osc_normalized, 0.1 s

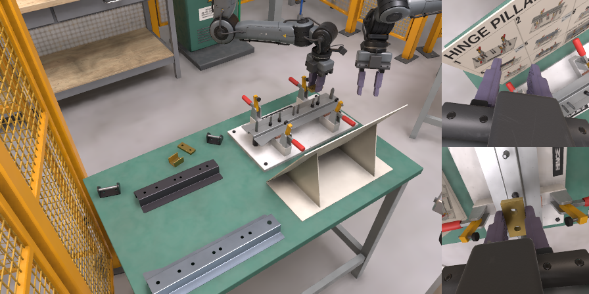R 134 80 182, 0 0 -100, -79 -61 0, 28. L 327 211 302, 39 0 -92, -9 -100 -4, 38. Base. Camera 1329 -118 986, -72 -10 -69, -12 99 -2

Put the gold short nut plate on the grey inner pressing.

[-0.012, 0.010, -0.057, 0.000, 0.000, 0.000, 0.70, 0.000, 0.000, 0.000, 0.000, 0.000, 0.000, 0.19, 0.000, 0.000, 0.000]
